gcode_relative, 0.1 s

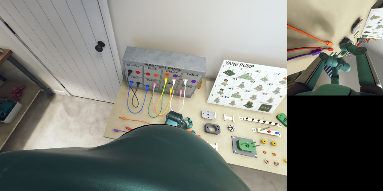R 402 -167 896, 31 -71 -64, 26 -58 77, 35, tips 0 30 106, 20 12 153, -21 12 152. Base. Head 18 61. Camera 93 20 1713, 47 16 -87, 32 -95 0

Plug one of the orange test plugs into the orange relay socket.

G91 G1 X-0.1 Y-1.2 Z-2.9 A0.0 B0.0 C-0.3 S34.0
